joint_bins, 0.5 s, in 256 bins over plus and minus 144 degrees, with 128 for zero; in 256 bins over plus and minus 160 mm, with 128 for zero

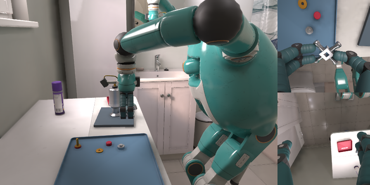R joints -59 105 124 124 -52 111 142, 275 -343 329, 0 0 -100, 0 100 0, 126, tips 0 -75 146, 12 74 147, -12 74 147. L joints 107 83 -84 119 -84 78 -34, 449 252 99, 0 -1 -100, -6 -100 1, 30, tips 0 25 129, 12 -22 131, -12 -22 131. Torso joints 399. Base. Camera 469 931 374, -8 -96 -28, -100 9 0

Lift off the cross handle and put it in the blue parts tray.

128 128 128 128 128 128 128 255 128 128 128 128 128 128 128 128 128 119 136 126 127 124 120 119 31 128 128 128 128 128 128 128 128 128 128 128 128 128
